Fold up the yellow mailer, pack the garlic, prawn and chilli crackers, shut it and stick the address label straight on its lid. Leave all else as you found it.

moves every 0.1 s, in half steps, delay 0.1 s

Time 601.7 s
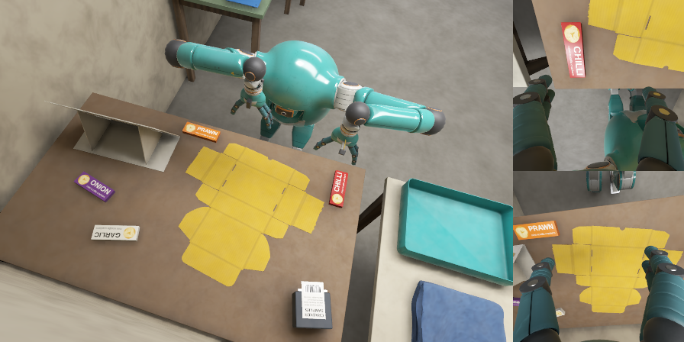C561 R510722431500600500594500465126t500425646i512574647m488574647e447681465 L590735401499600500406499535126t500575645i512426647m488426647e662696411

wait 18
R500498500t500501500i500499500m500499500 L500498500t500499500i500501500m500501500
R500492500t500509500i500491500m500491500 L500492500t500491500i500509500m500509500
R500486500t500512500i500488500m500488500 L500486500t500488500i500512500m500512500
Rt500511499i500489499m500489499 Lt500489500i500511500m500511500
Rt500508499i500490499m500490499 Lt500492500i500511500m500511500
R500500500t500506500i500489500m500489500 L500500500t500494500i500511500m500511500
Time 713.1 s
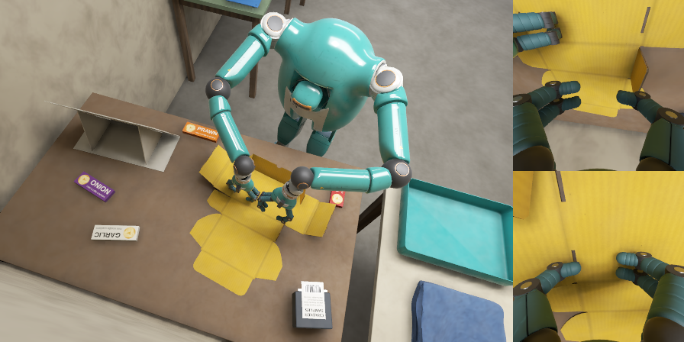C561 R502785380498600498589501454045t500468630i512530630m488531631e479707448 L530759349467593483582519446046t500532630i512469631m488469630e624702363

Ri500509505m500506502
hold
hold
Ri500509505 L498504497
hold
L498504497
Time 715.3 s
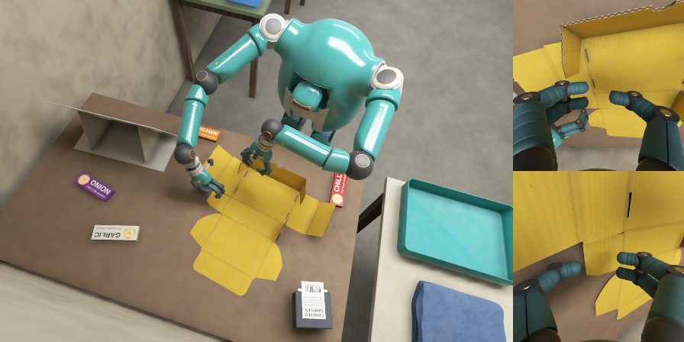C561 R473779377538589475580455460046t500468630i512531631m488531631e467713463 L514756398480598491576510436027t500523629i512479630m488479630e593702370

R501508502 L471526556501504497500
L484528531
L496528509501502502500
L502516499
L502506499
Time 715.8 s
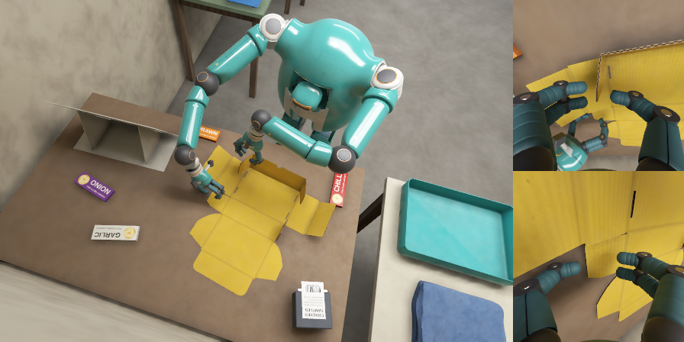C561 R473780377538589475580455460046t500468630i512531631m488531631e468713463 L508763410481598492574509433029t500524630i512478630m488478630e584706376

hold
hold
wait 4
L501500502
hold
hold
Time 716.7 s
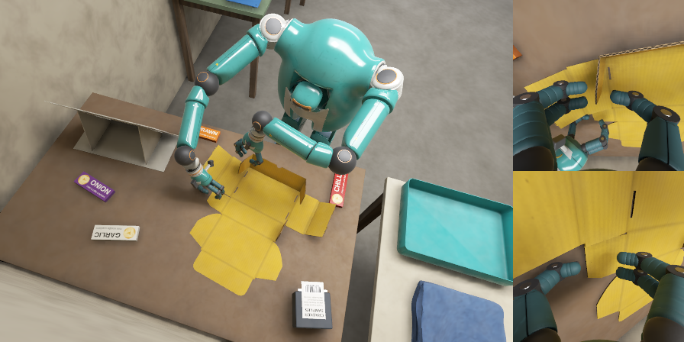C561 R473781377538589475580455460046t500468630i512531631m488531631e468713463 L508763410480598492573509433029t500524630i512478630m488478630e584706376

hold
L498512501t500494500i500505501m500504501
L498524501
L498532501i500505500m500505500
L498532501t500497500i500506500m500505500
L498530501t500498500i500506500m500505500
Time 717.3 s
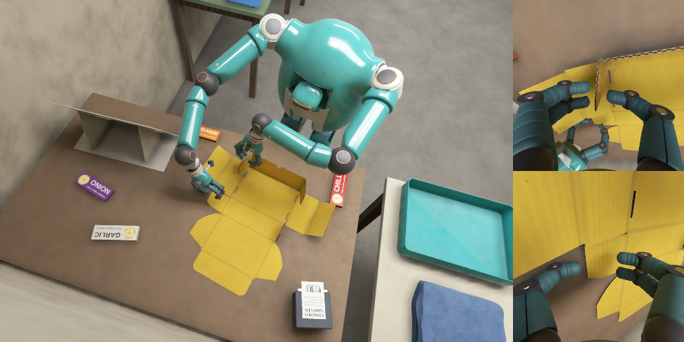C561 R473781377538589475580455460046t500468630i512531631m488531631e468713463 L508767410481598492573509433020t500519630i512482631m488482631e584708377

L500526500t500497500i500505500m500505500
L502516499t500497500i500506500m500505500
Lt500496500i500506500m500505500
Lt500496500i500506500m500505500
Lt500496499i500506499m500505499
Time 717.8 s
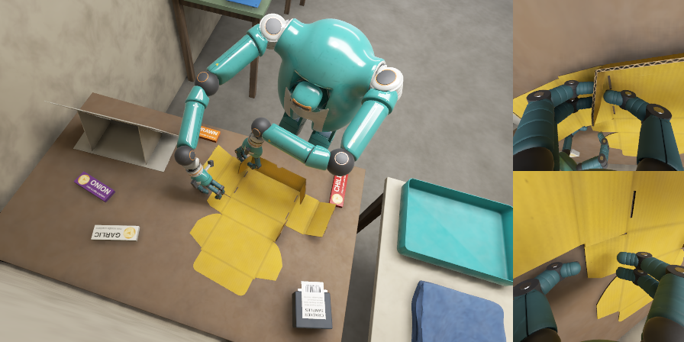C561 R473781377538589475580455460046t500468630i512531631m488531631e468713463 L508773410480598492573509433008t500515630i512490631m488489631e584711378

Lt500495499m500505499
Lt500495500i500501500m500504500
Lt500498498i500503498m500501499
Lt500495496i500506496m500504497
L498494501t500493493i500508494m500507495
